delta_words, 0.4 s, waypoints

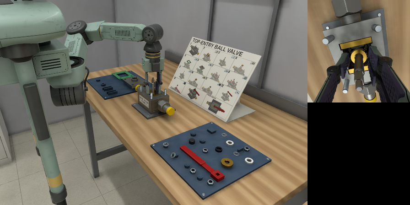R -5 444 993, 0 100 1, 95 0 31, 35. Base. Camera 534, 0 46 89, 100 0 0

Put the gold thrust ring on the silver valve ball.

R up 12 away 1 tipaway 0 B500500500
